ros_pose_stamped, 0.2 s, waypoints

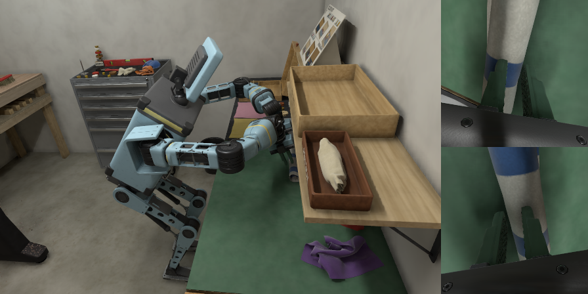R 636 -67 49, 38 -1 -93, 93 -2 38, 17. L 639 91 50, 38 -1 -92, -92 4 -38, 17. Base. Camera 541 -1221 833, -16 84 -52, 99 13 -8
right_pose: {position: {x: 0.6359, y: -0.0669, z: 0.0495}, orientation: {x: 0.702, y: 0.686, z: 0.132, w: 0.139}}
right_gripper: {position: 0.0174}
left_pose: {position: {x: 0.6391, y: 0.0908, z: 0.0497}, orientation: {x: -0.678, y: 0.709, z: -0.137, w: 0.139}}
left_gripper: {position: 0.0175}
base: {forward: 0.0000, left: 0.0000, turn_left: 0.000}

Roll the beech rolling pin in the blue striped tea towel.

right_pose: {position: {x: 0.6484, y: -0.0676, z: 0.0485}, orientation: {x: 0.702, y: 0.687, z: 0.130, w: 0.138}}
right_gripper: {position: 0.0172}
left_pose: {position: {x: 0.6517, y: 0.0900, z: 0.0493}, orientation: {x: -0.677, y: 0.710, z: -0.135, w: 0.138}}
left_gripper: {position: 0.0172}
base: {forward: 0.0002, left: -0.0002, turn_left: 0.000}
